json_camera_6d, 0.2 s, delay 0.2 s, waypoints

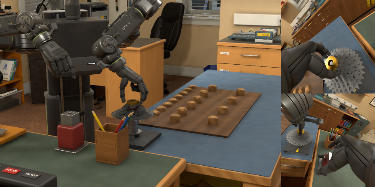R -244 -65 1445, 22 87 45, 70 18 -70, 48, tips 12 -2 105, 12 80 105, 5 37 62, -8 34 55, -18 32 50. L -27 21 1504, 1 97 26, -98 -4 17, 48, tips 13 -9 105, 20 -70 105, 6 -69 106, -8 -34 55, -18 -32 50. Base. Camera 557, -1 -97 -26
{"right": {"position": [-0.244, -0.065, 1.445], "rotation": [0.684, -0.462, 0.564, 0.695, 0.182, -0.695], "gripper": 0.048, "thumb": [0.012, -0.002, 0.105], "index": [0.012, 0.080, 0.105], "middle": [0.005, 0.037, 0.062], "ring": [-0.008, 0.034, 0.055], "little": [-0.018, 0.032, 0.050]}, "left": {"position": [-0.027, 0.021, 1.504], "rotation": [-0.178, 0.253, -0.951, -0.984, -0.039, 0.174], "gripper": 0.048, "thumb": [0.013, -0.009, 0.105], "index": [0.020, -0.070, 0.105], "middle": [0.006, -0.069, 0.106], "ring": [-0.008, -0.034, 0.055], "little": [-0.018, -0.032, 0.050]}, "base": [0.000, 0.000, 0.000]}

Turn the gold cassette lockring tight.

{"right": {"position": [-0.244, -0.065, 1.445], "rotation": [0.685, -0.462, 0.564, 0.695, 0.182, -0.695], "gripper": 0.048, "thumb": [0.012, -0.002, 0.105], "index": [0.012, 0.080, 0.105], "middle": [0.005, 0.037, 0.062], "ring": [-0.008, 0.034, 0.055], "little": [-0.018, 0.033, 0.050]}, "left": {"position": [-0.027, 0.021, 1.504], "rotation": [-0.183, 0.251, -0.951, -0.983, -0.037, 0.180], "gripper": 0.021, "thumb": [0.013, -0.018, 0.105], "index": [0.020, -0.064, 0.105], "middle": [0.006, -0.060, 0.106], "ring": [-0.008, -0.034, 0.054], "little": [-0.018, -0.032, 0.049]}, "base": [0.000, 0.000, -0.001]}
